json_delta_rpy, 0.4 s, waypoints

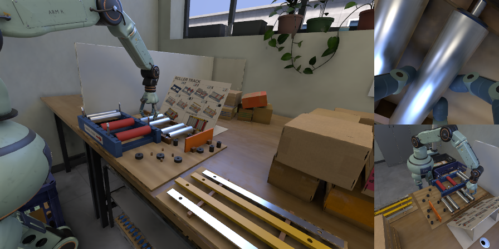R 580 190 794, -1 0 -100, 1 100 0, 35, tips 0 -34 146, 16 15 143, -16 15 143. Base. Camera 15 -581 1108, 71 62 -34, 67 -74 6

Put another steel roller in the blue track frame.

{"arm": {"position": {"x": -5.5, "y": 2.0, "z": 79.0}, "rotation": {"roll": 0.3, "pitch": -0.1, "yaw": 0.3}, "grip": 0.14, "thumb": {"thumb_x": 0.0, "thumb_y": 16.0, "thumb_z": -5.0}, "index": {"index_x": -5.7, "index_y": -8.5, "index_z": -4.0}, "middle": {"middle_x": 5.9, "middle_y": -8.7, "middle_z": -4.0}}, "base": {"forward": 0.1, "left": 0.0, "turn_left": 0.0}}
